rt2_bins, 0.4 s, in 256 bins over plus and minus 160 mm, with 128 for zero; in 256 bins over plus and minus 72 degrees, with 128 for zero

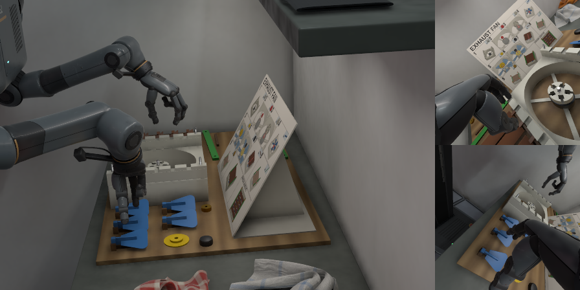R 363 -193 106, 0 -15 -99, 5 99 -15, 96, tips 17 -13 122, 29 106 123, 6 107 125, -13 40 67. L 454 250 161, 1 0 -100, -96 27 -1, 43, tips 17 -17 124, 26 -77 125, 6 -77 124, -13 -40 67. Base. Camera 496 -1497 741, 5 93 -36, 100 -8 -5

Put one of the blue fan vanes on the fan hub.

0 125 137 126 131 128 134 0 128 128 128 128 128 128 128 128 128 128 128 128 128 128 128 128 128 128 139 128 128 128 128 128 128 128 128 128 128 128 128 128 128 128
